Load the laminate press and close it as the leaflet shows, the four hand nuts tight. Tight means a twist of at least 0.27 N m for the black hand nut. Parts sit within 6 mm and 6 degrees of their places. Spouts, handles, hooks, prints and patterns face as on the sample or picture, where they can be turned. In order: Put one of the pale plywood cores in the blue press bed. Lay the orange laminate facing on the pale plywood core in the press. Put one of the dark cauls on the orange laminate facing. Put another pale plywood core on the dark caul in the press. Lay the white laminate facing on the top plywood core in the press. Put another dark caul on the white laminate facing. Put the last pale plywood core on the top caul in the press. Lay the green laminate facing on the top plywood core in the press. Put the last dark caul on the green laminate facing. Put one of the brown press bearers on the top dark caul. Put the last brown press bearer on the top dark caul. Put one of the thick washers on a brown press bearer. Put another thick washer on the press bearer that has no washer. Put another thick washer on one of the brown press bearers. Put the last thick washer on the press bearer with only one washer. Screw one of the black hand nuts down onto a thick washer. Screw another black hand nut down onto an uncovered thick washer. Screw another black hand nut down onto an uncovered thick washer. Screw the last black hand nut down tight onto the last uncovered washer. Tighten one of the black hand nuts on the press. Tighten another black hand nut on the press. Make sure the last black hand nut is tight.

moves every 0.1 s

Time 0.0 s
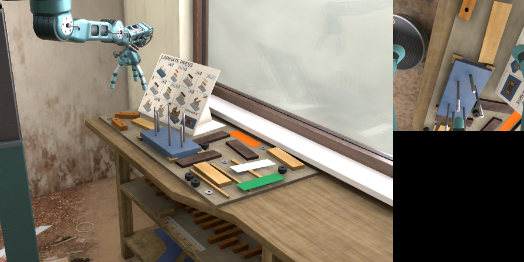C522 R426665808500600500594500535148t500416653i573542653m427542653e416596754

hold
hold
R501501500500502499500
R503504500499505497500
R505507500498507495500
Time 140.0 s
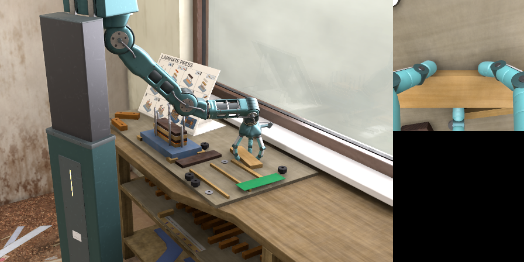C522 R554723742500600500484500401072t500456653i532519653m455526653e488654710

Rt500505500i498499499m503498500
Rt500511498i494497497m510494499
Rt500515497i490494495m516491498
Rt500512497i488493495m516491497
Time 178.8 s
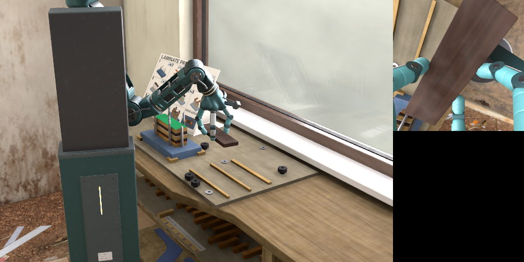C522 R513670676500600500413500452063t500449652i531518651m472516651e443649674

Ri499491499m504491498 B500500570
Ri499491499m504491498 B500500562
Ri498491499m504491498 B500500553
R500500499i498491499m504491498 B500500543
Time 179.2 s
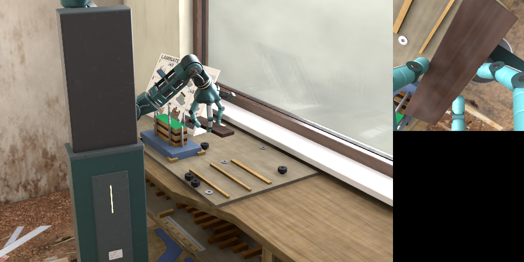C522 R508670694500600500423500436063t500449652i531518651m472516651e440649680

Ri498491498m504491498 B500500531
R500500499501500500500i498491498m504491498 B500500519
Ri498491498m504491498 B501500507
R500499499i499491499m504491498 B507500500
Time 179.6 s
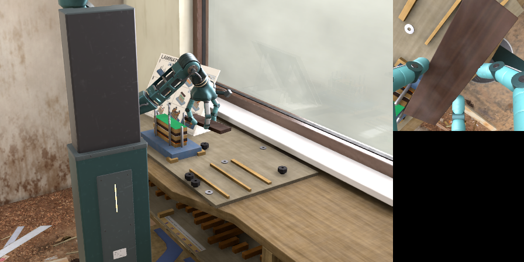C522 R505670700500600500428500431063t500449652i531518651m472516651e438649681

Ri499491499m504491498 B516500498
Ri499491499m504491498 B526500499
Ri498491499m504491498 B536500500
Ri498491499m504491498 B545500500
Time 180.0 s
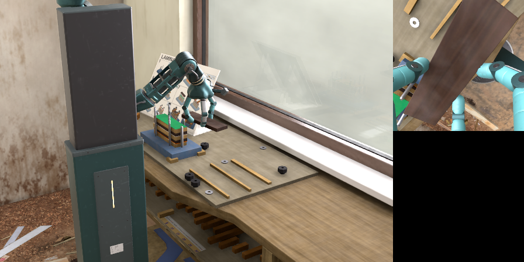C522 R501670708499600501427500431063t500449652i531518651m472516651e434649690

Ri498491498m504491498 B553500500
Ri498491498m504491498 B559500500
Ri498491498m504491498 B563500499
Ri499491499m504491498 B566500499
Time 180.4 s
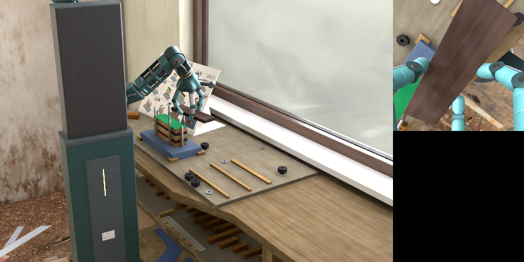C522 R490670730500600501427500431063t500449652i531518651m472516651e423649712

Ri499491499m504491498 B569500499
Ri499491499m504491498 B570500500
Ri498491499m504491498 B569500500
Ri498491499m504491498 B566500500
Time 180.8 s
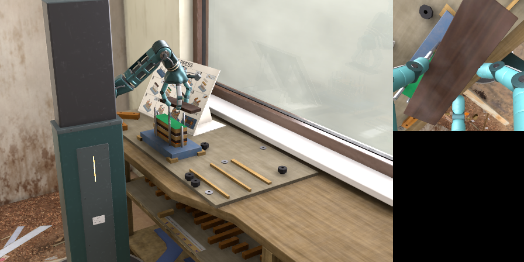C522 R477670757500600500427500431063t500449652i531518651m472516651e410649738

Ri498491499m504491498 B562500500
Ri498491498m504491498 B556500499
Ri498491498m504491498 B549500499
Ri498491498m504491498 B541500500
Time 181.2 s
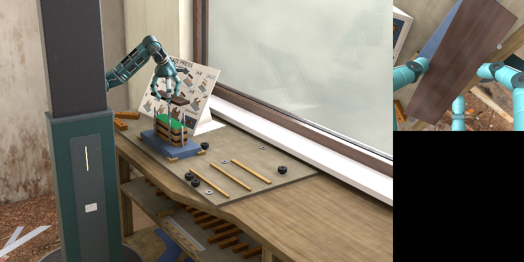C522 R466670779500600500427500432063t500449652i531518651m472516651e399649760

Ri499491499m504491498 B533500500
Ri499491499m504491498 B523500500
Ri499491499m504491498 B512500500
Ri498491498m504491498 B504500496
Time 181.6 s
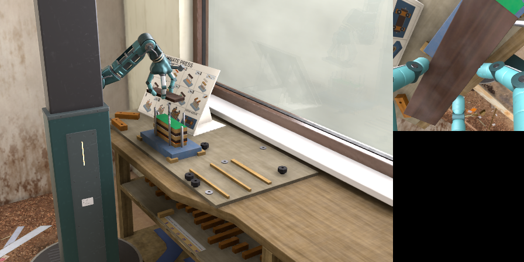C522 R461670788500600500427500432063t500449652i531518651m472516651e394649769

Ri498491498m504491498 B500500483
Ri498491499m504491498 B499500464
R501500499i499491499m504491498 B500500450
R500500500i499491499m504491498 B500500448
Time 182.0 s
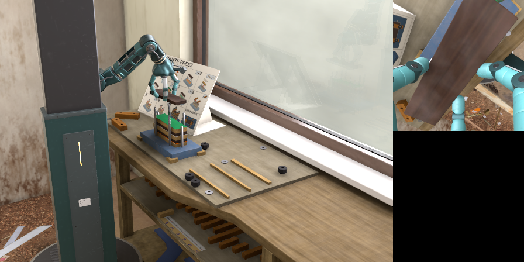C522 R465670779500600501421500438063t500449652i531518651m472516651e396649767

Ri498491498m504491498 B500500457
Ri498491498m504491498 B500500474
Ri498491499m504491498
R499499501i499491499m504491498
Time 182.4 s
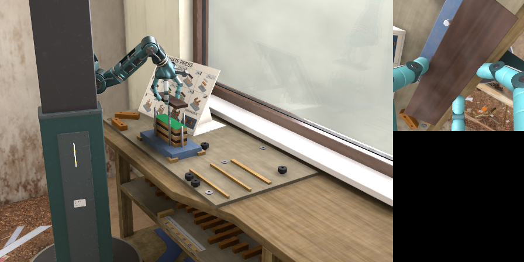C522 R467670771500600501416500445063t500449652i531518651m472516651e398649765

Ri499491499m504491498
Ri498491499m504491498
R500500500i498491499m504491498
Ri498491498m504491498
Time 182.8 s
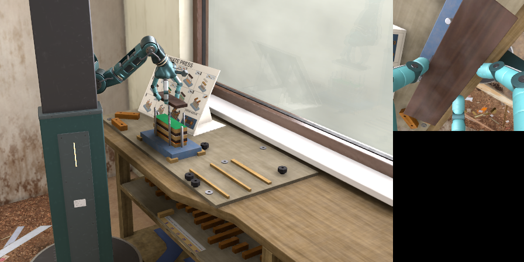C522 R467670771500600500416500445063t500449652i531518651m472516651e398649765

Ri498491498m504491498
Ri498491498m504491498
Ri499491499m504491498
Ri499491499m504491498
R500501501i499491499m504491498
R498509503i498491499m504491498
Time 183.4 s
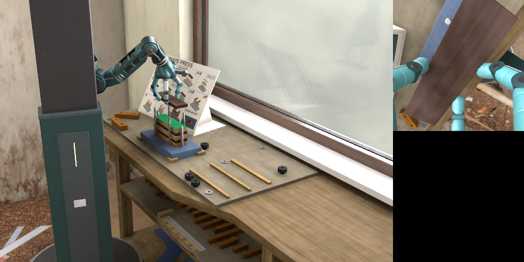C522 R467670771500600501416500445063t500449652i531518651m472516651e398649765

R496517505i498491499m504491498
R497517504499499499500i498491498m504491498
R498512502i498491498m504491498
R499506501500500500500i498491498m504491498
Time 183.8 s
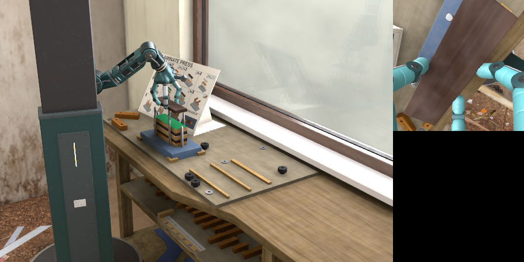C522 R466677773500600500417500444063t500449652i531518651m472516651e393651766

Ri499491499m504491498
Ri499491499m504491498
Ri499491499m504491498
R500500500i498491499m504491498
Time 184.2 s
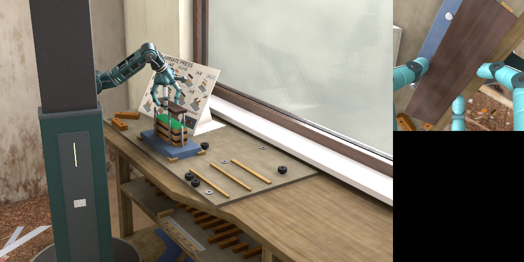C522 R466677773500600500417500445063t500449652i531518651m472516651e393651766

R499502501i498491499m504491498
R499505501500501500500i498491498m504491498
R499507501i498491498m504491498
R500507501i499491498m504491498
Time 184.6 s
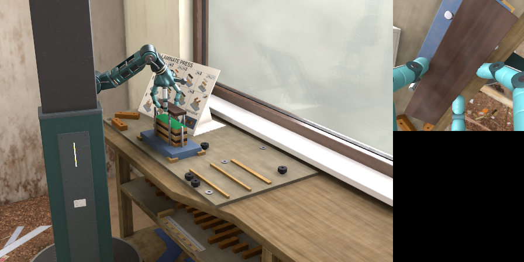C522 R466680773500600500416500445063t500449652i531518651m472516651e392651766

R500509500i499491499m504491498
R500512500i499491499m504491498
R500523500i499491499m504491498
R499531500i498491499m504491498
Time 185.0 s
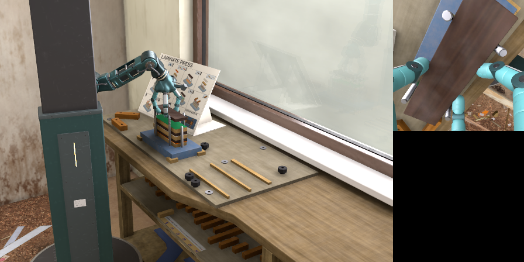C522 R466688773500600500416500445063t500449652i531518651m472516651e390652766

R499526500i498491499m504491498
R500515500i498491499m504491498
R500506500500500499500i499491498m504491498
R500501500i499491498m504491498
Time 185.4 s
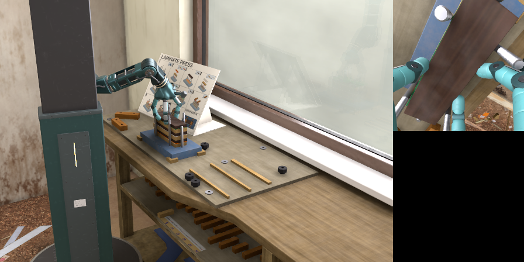C522 R466694773500600500416500445063t500449652i531518651m472516651e387653766

Ri499491499m504491498
Ri499491499m504491498
Rt500510499i498495500m504494499
Rt500503500i500498500m501498500
Rt500499500i501500500m499500500
Rt500499500m499501500
Rt500499500i502501500m498501500
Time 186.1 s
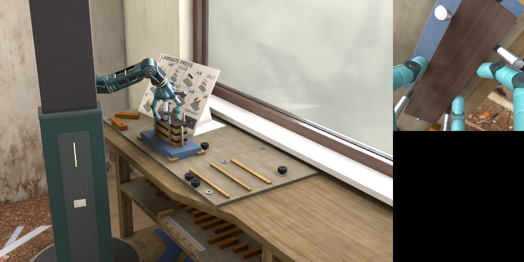C522 R466693773500600500416500445066t500446652i532518651m471517652e387653766

Rt500498500i503501500m498501500
Rt500495500i507504500m493504500
Rt500492500i514508501m485509500
Rt500495500m485509500
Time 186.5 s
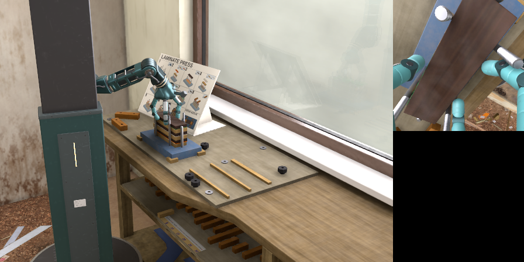C522 R466693774500600500416500445084t500440653i541523652m461522652e387653766

Rt500499500
Rt500504500m495503500
Rt500505500
Rt500505500
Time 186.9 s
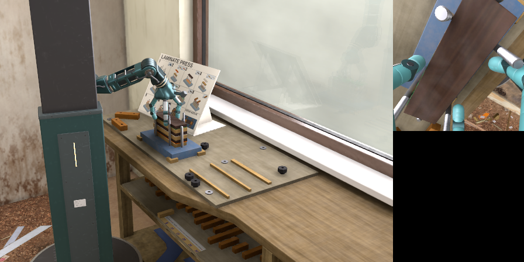C522 R466693773500600500416500445092t500443652i546527652m454527652e387653766

Rt500504500
R500499500
hold
R500499500
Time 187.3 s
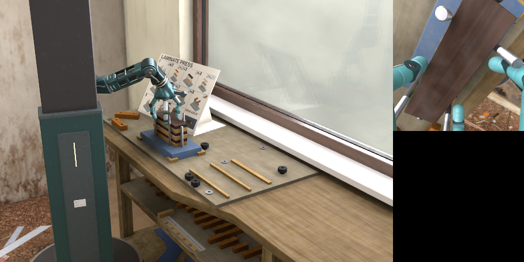C522 R466693774500600500416500445090t500446653i546527652m454527652e387653766

R500496500
R500490500
R500482500
R500476500
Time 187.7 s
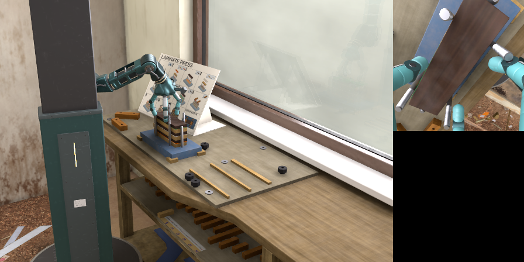C522 R466688773501600500416501445090t500446652i546527652m454527652e388653766

R500473500
R498474502500499500500t500503500i498499500m503498500
R492479513500493500500t500508500i493496500m507496500
R484486526500486501500t500512500i490494500m511494500
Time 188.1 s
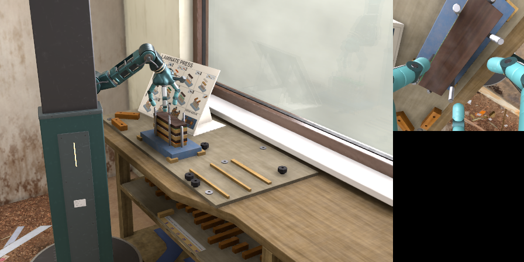C522 R464678777501600500420501440082t500451653i543525652m458524652e391652766

R479493534500482501500t500512500i490494500m510494500
R478497537500481500500t500502500i497498500m503498500
R477501539500481500500t500506499i492495499m508496499
R476503540500481501500t500503500i497498500m503498500
